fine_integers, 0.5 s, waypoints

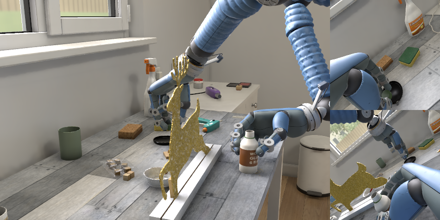R 535 -28 72, 23 89 -39, 97 -25 -1, 43, tips 27 40 198, 41 108 199, 11 109 198, -19 69 90. L 838 -157 78, -3 2 -100, -99 14 3, 18, tips 26 -52 197, 42 -98 200, 11 -95 199, -19 -69 90. Camera 352 996 441, 39 -89 -24, -92 -40 -1
53516,-2819,7248,-17181,-13208,-11348,4314,2692,3964,19769,4148,10838,19933,1130,10898,19824,-1856,6871,9030,83847,-15740,7756,20532,-23669,-545,1820,2597,-5224,19746,4228,-9778,19998,1102,-9490,19881,-1855,-6882,9020

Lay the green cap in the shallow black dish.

53372,-2933,6715,-17232,-13212,-11275,2823,2622,7862,18574,3864,8564,19253,1009,9136,19220,-1855,6881,9032,86773,-16938,6836,18000,-25677,10,310,3010,-7369,19098,3934,-8281,19500,1082,-8962,19708,-1853,-6891,9022
